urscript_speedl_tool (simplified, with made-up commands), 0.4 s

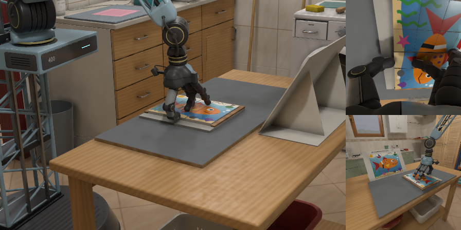R 13 634 1720, 5 100 7, 55 -9 83, 39, tips 0 -33 158, 30 114 165, 0 30 160, -30 114 166. Camera 667, -1 35 94, 100 3 0

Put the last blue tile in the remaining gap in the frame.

speedl(in_tool([-0.001, 0.003, -0.021, 0.00, 0.00, 0.00]), a=5)
rq_move(185)
set_thumb([0.000, -0.006, 0.003])
set_index([0.000, 0.000, 0.000])
set_middle([0.000, 0.011, 0.003])
set_ring([0.000, 0.000, 0.000])
